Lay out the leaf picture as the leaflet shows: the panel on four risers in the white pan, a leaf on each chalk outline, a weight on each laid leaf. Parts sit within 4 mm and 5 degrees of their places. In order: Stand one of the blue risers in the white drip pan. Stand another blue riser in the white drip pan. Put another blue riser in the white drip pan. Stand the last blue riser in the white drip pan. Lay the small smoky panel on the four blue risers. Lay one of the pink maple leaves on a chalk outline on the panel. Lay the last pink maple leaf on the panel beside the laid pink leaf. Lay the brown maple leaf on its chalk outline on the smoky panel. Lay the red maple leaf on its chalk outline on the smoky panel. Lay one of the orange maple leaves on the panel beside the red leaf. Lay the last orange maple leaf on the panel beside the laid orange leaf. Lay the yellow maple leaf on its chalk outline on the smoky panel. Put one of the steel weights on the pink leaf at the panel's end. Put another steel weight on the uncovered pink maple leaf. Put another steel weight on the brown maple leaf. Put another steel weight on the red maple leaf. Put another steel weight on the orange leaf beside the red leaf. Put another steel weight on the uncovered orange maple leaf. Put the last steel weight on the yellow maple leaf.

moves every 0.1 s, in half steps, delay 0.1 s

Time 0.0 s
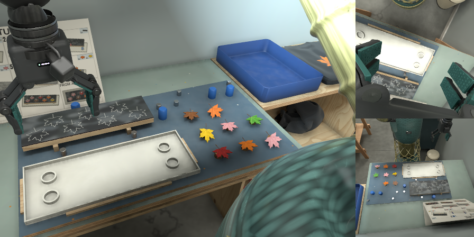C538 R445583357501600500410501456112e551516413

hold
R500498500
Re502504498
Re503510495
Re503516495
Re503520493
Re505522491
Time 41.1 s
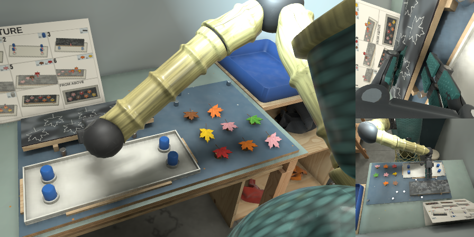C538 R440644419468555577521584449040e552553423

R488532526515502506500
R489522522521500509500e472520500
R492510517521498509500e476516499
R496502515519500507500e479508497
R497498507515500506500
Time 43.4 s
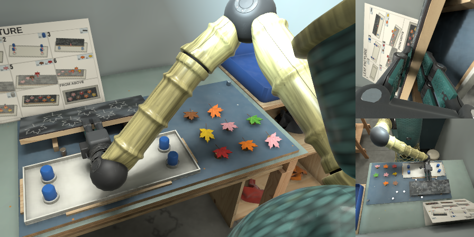C538 R438645423462517591506599484022e538557419

R513466476
R524466454504502501500e503480493
R534478439
R537492434507500503500
R539498430507500503500
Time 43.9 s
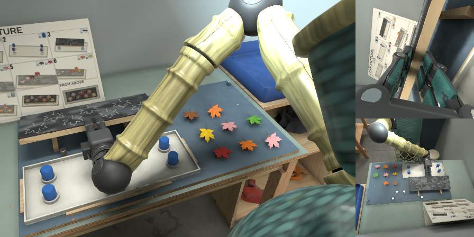C538 R444638413463516591506599485022e538551416

R538500428e457466456
R538500428504500501500e441440428
R538498428506500501500e435436414
R540498430506502501500e436440406
R541500432504502501500e438448406
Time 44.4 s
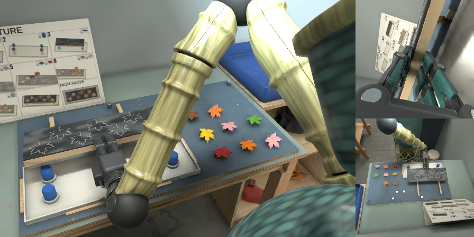C538 R455638393463512592505599489022e524538398

R539498432504502501500e444464417
R535500434506502501500e444472419
R524508456e455488442
R513514476e470506474
hold
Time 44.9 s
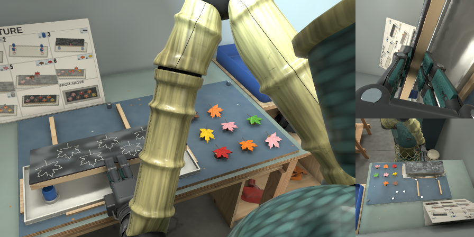C538 R463639377463509593504600492022e512532382

R502504498
hold
hold
R500506498502498502500
R501514496503496504500
